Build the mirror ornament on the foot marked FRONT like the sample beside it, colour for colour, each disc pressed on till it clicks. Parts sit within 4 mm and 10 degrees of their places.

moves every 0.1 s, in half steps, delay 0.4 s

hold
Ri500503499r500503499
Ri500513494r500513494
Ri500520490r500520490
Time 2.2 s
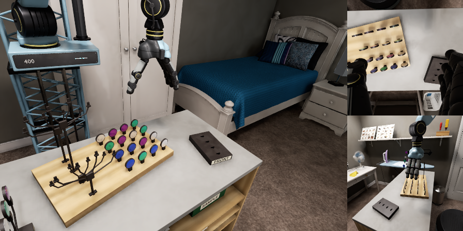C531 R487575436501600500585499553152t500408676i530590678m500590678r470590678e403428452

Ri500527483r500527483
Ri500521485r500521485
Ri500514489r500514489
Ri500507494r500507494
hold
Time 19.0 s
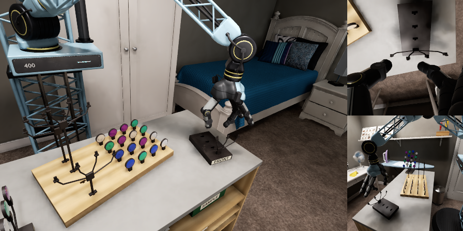C531 R548596410495600498597505524046t500463676i530622659m500533678r470624657e454468433

R430512490493536500500t500502500i500503497m500498500r500500499
R432512491491536498500t500502500i500504496m500497500r500500499
R432512491492536497500t500511497i500503498m500486495r500497502
R428512489492536497500t500500501i500505495m500504502r500502499
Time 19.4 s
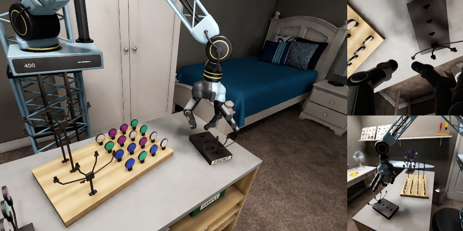C531 R534599408496600495600504499027t500473675i530621660m500523677r470624657e449460436

R428514489492536497500i500505496m500507503
R427518490494534495500
R424522491494534495500
R421528488494534495500
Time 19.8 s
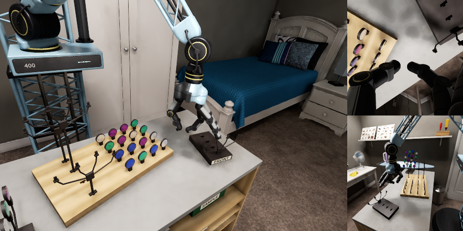C531 R517602405497599490595500469006t500481674i530621660m500511674r470623659e444450442

R432540491494532495500
R448554493495528496500
R468560496496520499500
R487556498
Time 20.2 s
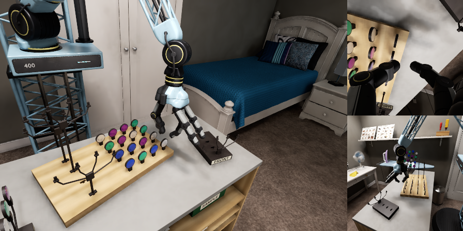C531 R503606403497599487585495448020t500477676i530625657m500521678r470625657e442447445

R496544499
R500528500
R500516500
hold
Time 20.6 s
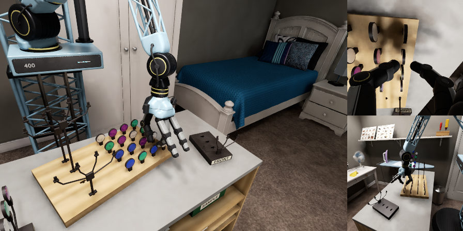C531 R493619402497599484575492434021t500477676i530625657m500521678r470625657e447451447

hold
hold
hold
Rt500503500m500496500
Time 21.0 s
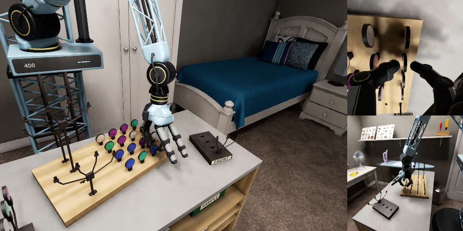C531 R493623402497599484575492434021t500477676i530625657m500521678r470625657e449454447

Rt500505500m500495500
Rm500495500
Rt500505500m500495500
Rt500504500m500495500
Rt500504500m500494500
Rt500504500m500494500
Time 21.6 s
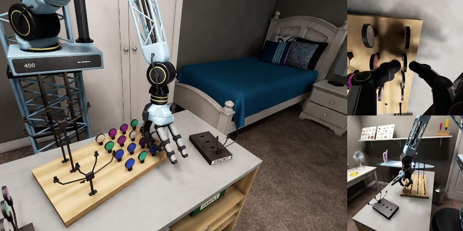C531 R493623402497599484575491434013t500480676i530625657m500517678r470625657e449454447

Rt500504500m500494500
Rt500505498i500499501m500491496
Rt500515493i500495504m500476487r500496503
Rt500525487i500493506m500463476r500493506
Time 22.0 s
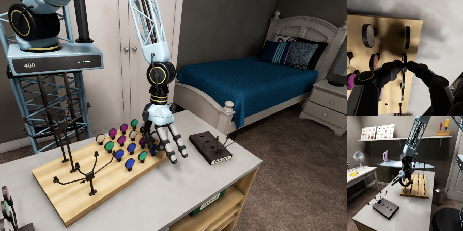C531 R493623402497599484575491434004t500484676i530625657m500512679r470625657e449454447

Rt500527485i500493506m500460473r500493506
R500494500t500527485i500492506m500459473r500492506
R500484500i500492506r500492506
R504466501501502498500i500492506r500492506
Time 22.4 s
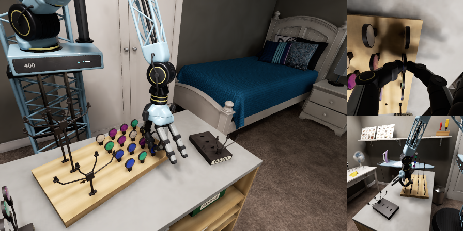C531 R493623402497599484575491434000t500486675i530622660m500509678r470622659e449454447

R517446500501506498500i500492505r500492505
R540436500500512500500r500493505
R569436502500518500500
R588446503500520500500i500495503r500497502
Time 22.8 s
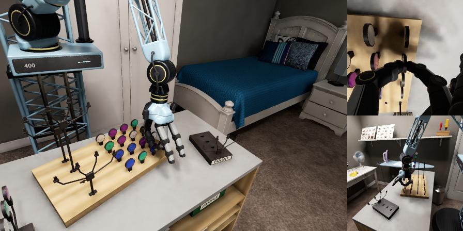C531 R494619402497599484574491434000t500487675i530612668m500509678r470612667e447452447

R598454503500522500500i500494503r500501499
R602460501499524502500
R603462502500524500500t500526486i500496502r500501499
R599470502500522500500i500496502r500497501
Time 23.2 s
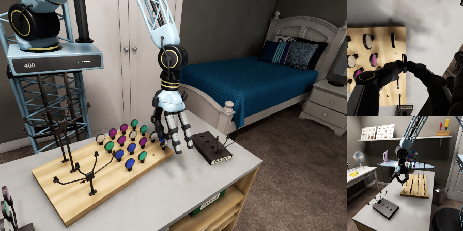C531 R504607402496599484568491427000t500487675i530605671m500509678r470606672e445448450

R594480501500520500500
R579498502498516499500r500495502
R559516502498510499500i500498500r500494503
R536524499498506499500r500494503
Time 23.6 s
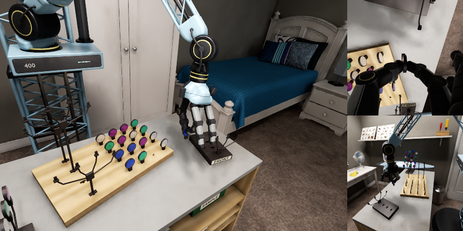C531 R526599403493599486554492416000t500487675i530599675m500509678r470606671e452454454

R514524498i500499500r500494503
R503518500500502497500
hold
hold
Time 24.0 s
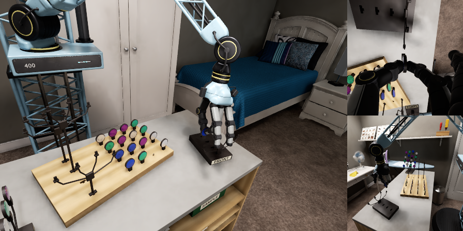C531 R541599403491599486545492411000t500487675i530595676m500509678r470599674e460465455

hold
hold
R497504498
R496510495
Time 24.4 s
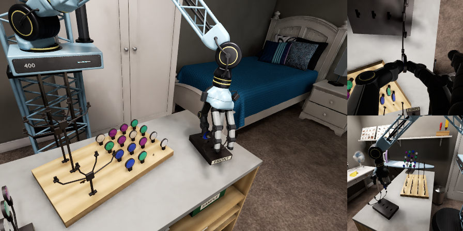C531 R542603403492599486543491410000t500487675i530595676m500509678r470595676e462468454

R498512496
R498512499
R499510502
R498510499
R500512500
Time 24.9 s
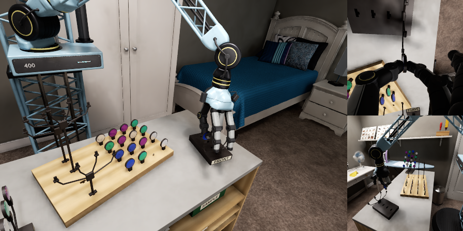C531 R541604403492599486543491410000t500487675i530595676m500509678r470595677e463469454

R500512500
R500508500
hold
hold
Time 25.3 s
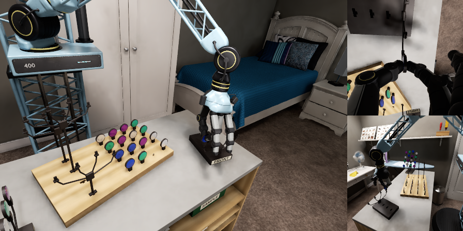C531 R541606402492599486543491410000t500487675i530595676m500509678r470595677e464470454

hold
R497506500
R497512500
R497516500
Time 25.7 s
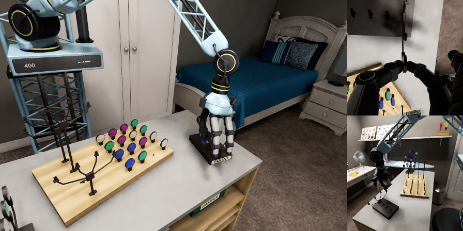C531 R542608403492599486543491410000t500487675i530595676m500509678r470595677e464471453

R498516499
R500516500
R502520501
hold
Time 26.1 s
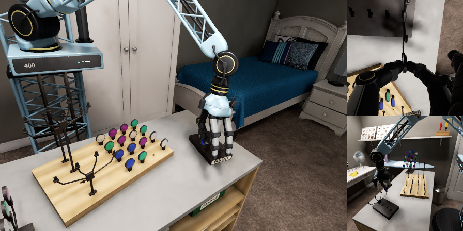C531 R541610403491599486543491410000t500487675i530595676m500509678r470595677e464472453

R503516502
R503508502
R503500502
R502496501
R502494501
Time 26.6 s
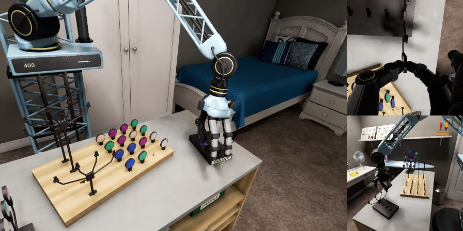C531 R541610402492599486543491410000t500487674i530595676m500509677r470595677e465472453

hold
R500496500
hold
hold
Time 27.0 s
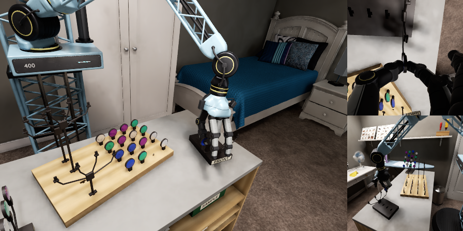C531 R541610402492599486543491410000t500487675i530595676m500509678r470595677e464472453

R498502499t500520490m500468481
R498504499t500507497m500488495
Rt500499500m500500501
R502500501m500501500
R502490501
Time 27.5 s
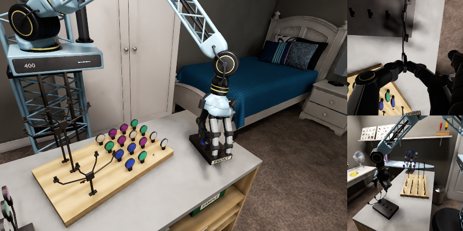C531 R541609403492599486543491410000t500487675i530595676m500509678r470595677e464472453

R500478500t500499500m500500499
R497458500t500497500m500501499
R492446501500498500500t500492500i500510495m500508499r500510495
R475450506500492500500t500489500i500517491m500511499r500517491
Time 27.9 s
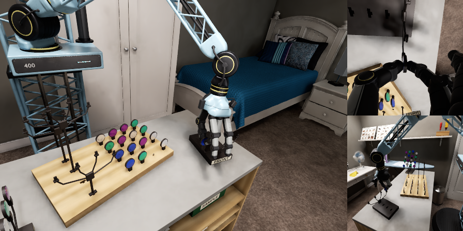C531 R541609402492599486543491410003t500485675i530595676m500512679r470595677e464472453

R454468511502488501500t500493500i500517490m500508500r500519489
R431490518502482501500t500497501i500516489r500516489
R413508522500478500500t500501501i500513490r500512491
R402522527500476500500i500510493r500509492
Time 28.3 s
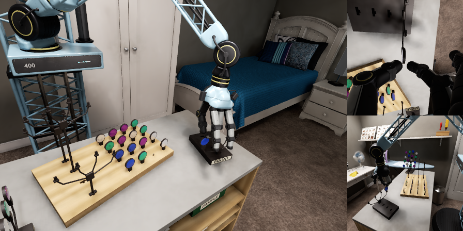C531 R540600403492599486544491411012t500480675i530600674m500516678r470600674e461467454

R402530527502474501500t500501500i500506495r500506495
R409542524500474503500i500503498r500503497
R417552520500476503500r500505496
R440560517502480501500i500501499r500503497
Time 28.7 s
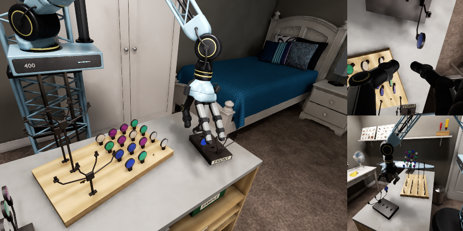C531 R525599407494599485557491418022t500476676i530620661m500521678r470620661e453455456

R463562510500486500500r500502498
R482560504500492500500
R495550504
R500534500
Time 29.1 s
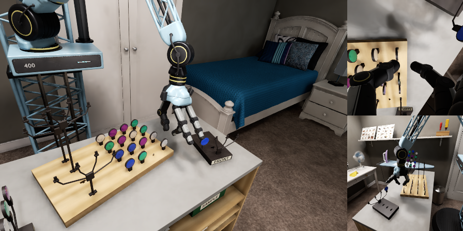C531 R506609412496599484571491430021t500477676i530625657m500521678r470624658e447448456

R501520498
hold
hold
hold
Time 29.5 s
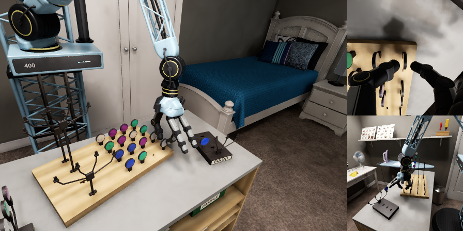C531 R503621413497599484575491434021t500477676i530625657m500521678r470625657e451454454

hold
Rt500502500m500499501
Rt500505500m500496501
hold
Rt500505500m500494500
